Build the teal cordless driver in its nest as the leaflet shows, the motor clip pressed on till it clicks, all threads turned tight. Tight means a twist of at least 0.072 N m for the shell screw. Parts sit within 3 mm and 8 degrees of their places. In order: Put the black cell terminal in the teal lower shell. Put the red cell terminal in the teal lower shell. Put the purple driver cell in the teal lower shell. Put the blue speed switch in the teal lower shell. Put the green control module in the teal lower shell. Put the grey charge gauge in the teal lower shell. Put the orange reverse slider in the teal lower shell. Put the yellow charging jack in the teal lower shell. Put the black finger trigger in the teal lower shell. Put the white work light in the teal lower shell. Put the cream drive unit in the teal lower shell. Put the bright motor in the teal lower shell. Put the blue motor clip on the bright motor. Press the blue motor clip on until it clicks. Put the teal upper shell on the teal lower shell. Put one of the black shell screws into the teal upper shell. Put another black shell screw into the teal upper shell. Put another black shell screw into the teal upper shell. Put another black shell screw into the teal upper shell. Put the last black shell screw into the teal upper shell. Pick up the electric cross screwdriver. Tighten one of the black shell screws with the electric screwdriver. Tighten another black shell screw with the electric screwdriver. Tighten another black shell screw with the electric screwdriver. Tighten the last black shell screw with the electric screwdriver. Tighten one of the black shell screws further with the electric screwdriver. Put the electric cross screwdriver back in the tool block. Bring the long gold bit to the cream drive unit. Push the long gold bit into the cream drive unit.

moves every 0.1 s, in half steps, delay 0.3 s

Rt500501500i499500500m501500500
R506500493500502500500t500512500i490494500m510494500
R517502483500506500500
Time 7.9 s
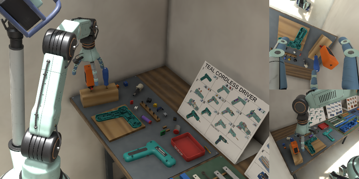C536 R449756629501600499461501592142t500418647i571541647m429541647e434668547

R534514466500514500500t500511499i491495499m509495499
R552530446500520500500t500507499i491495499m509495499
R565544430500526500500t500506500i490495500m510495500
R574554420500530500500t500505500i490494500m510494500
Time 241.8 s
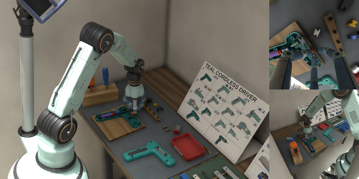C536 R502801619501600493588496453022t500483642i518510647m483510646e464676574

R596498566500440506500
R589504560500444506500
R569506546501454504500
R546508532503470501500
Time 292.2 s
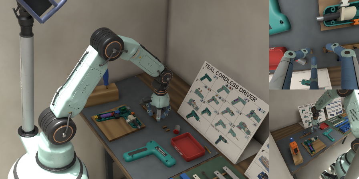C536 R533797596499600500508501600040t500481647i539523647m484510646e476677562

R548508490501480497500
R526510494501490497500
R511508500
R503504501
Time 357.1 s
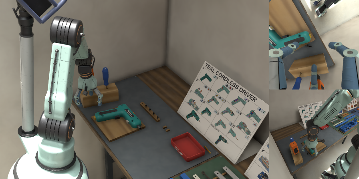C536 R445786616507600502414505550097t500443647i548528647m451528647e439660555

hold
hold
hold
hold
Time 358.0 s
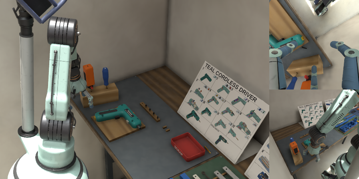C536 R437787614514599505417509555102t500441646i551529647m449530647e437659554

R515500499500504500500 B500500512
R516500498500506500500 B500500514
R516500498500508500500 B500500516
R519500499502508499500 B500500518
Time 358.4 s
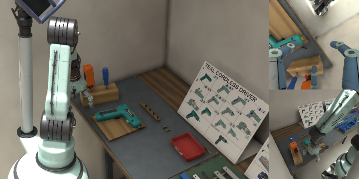C536 R437787614514599504417509555102t500441646i551529647m449530647e436659554

R521500498502508499500 B500500519
R523498498500508500500 B500500520
R525500499500508500500 B500500521
R525500499500508500500 B500500522
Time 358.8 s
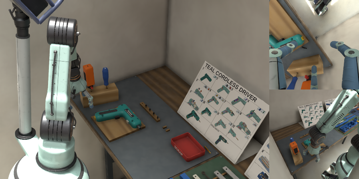C536 R437787614514599505417509555102t500441646i551529647m449530647e436659554

R525500497500508500500 B500500523
R525500497500510500500 B500500524
R527500498499510498500 B500500523
R527500498499510498500 B500500524
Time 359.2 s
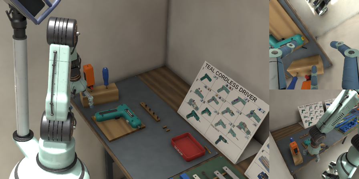C536 R437787614513599505417508555102t500441646i551529647m449530647e436659554

R525500499500510500500 B500500523
R523500500500508500500 B500500523
R525500497500508500500 B500500522
R523500498500508500500 B500500521
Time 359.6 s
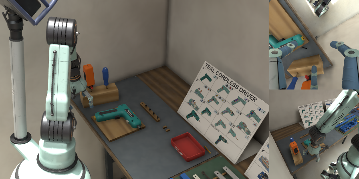C536 R437787614514599505417509555102t500441646i551529647m449530647e436659554

R521500498500508500500 B500500519
R519500499500508500500 B500500518
R519500499500506500500 B500500517
R516500498499506498500 B500500516
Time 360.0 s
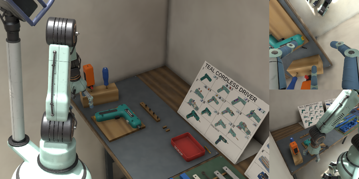C536 R437787614513599505417509555102t500441646i551529647m449530647e435659554

R515500499499506498500 B500500513
R513500499500504500500 B500500511
R510500498 B500500509
R508500499500502500500 B500500507
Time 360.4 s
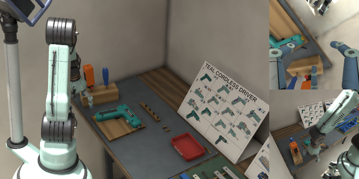C536 R437787614514599505417509555102t500441646i551529647m449530647e435659554

B500500505
R502500499500502500500
hold
R500500500
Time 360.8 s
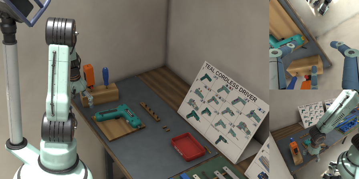C536 R437787614514599505417509555102t500441646i551529647m449530647e435659554

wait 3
R494500507
R489502515501502497500
R480504531503506497500
R472506545503508497500
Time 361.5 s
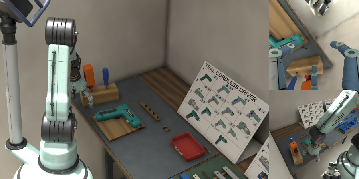C536 R437787614514599505417509555102t500441646i551529647m449530647e435659554

R470510556502508495500
R474514566502508495500
R484516570503510497500
R494516569504510499500
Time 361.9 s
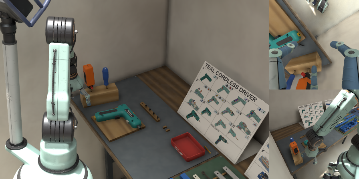C536 R433788620516599506419510558102t500441646i551529647m449530647e433661559

R503516559504508499500
R506514545504506499500
R505508530
R505504519503502501500
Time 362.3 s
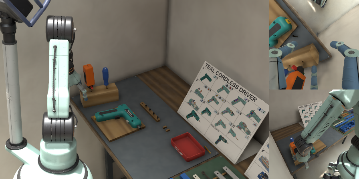C536 R429791635519598506424511564102t500441646i551529647m449530647e430666573

R504502509
R501500504500500500500
hold
hold
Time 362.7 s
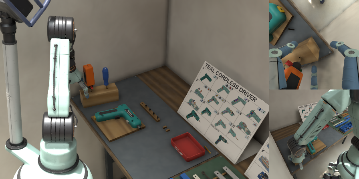C536 R430793643520598507426511567102t500441646i551529647m449530647e430670578

R500504500
R500510500
R503518501
R504524500
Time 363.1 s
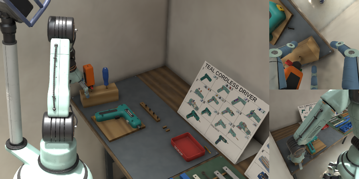C536 R431793643520598506426511567102t500441646i551529647m449530647e430670579

R506524500
R505522502
R503516503
R503510501
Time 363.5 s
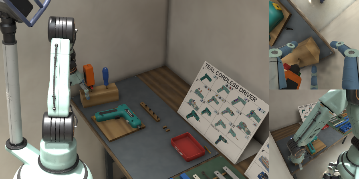C536 R431797643520598506426511567102t500441646i551529647m449530647e430671581

hold
hold
R500500500
hold
